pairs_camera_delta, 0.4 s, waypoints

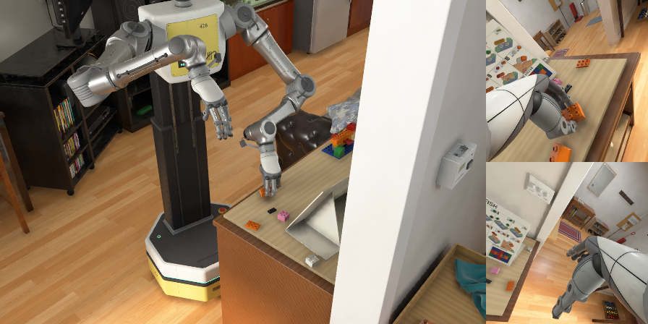R -77 -112 1451, 1 82 57, 53 48 -70, 104, tips 9 -10 133, 25 112 135, 7 113 135, -11 113 131. L 95 108 1855, 1 82 57, -26 -55 79, 27, tips 15 -26 134, 26 -69 135, 7 -70 135, -11 -43 70. Base. Camera 1187, -2 -82 -57

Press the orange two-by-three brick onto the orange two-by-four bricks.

R: position x=+0 y=+0 z=+0 rotation rx=-0.1 ry=+0.0 rz=+0.0 | L: position x=+31 y=-58 z=-1 rotation rx=-0.2 ry=+0.0 rz=+0.0 grip=-17 thumb thumb_x=+4 thumb_y=-35 thumb_z=-12 index index_x=-3 index_y=+20 index_z=-7 middle middle_x=-1 middle_y=+16 middle_z=-7 ring ring_x=+0 ring_y=+0 ring_z=-5 | base forward=+0 left=+0 turn_left=+0.0
